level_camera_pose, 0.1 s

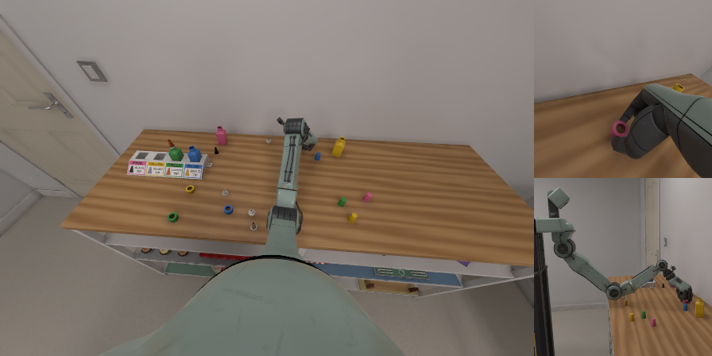R 164 607 694, -14 97 21, 84 0 55, 17, tips 19 30 148, 20 80 150, 8 54 76, -13 51 68. Base. Head 5 50. Camera 638, 0 77 64, 100 0 0
R541652424486597521584500555017t500500500i500500500m500500500r500500500 B500500500 E500500

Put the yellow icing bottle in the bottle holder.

R541652424486597521584500555002t500509498i501491498 E501500
